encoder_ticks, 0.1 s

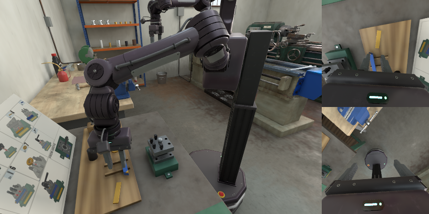R joints 156 3 -124 83 -77 68 157, 444 -20 358, 0 0 -100, 0 -100 0, 110. L joints -4 116 -27 74 -67 33 11, 321 682 97, -1 -1 -100, 90 43 -1, 30. Torso joints 692. Base. Camera 60 961 481, 31 -83 -47, -94 -34 -3
3820,2083,633,2996,1176,2819,3835,110,2005,3365,1741,2887,1280,2426,2170,30,692,0,0,2048

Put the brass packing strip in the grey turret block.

3821,2084,633,2998,1176,2820,3834,110,1965,3324,1763,2868,1309,2393,2170,30,692,0,0,2048
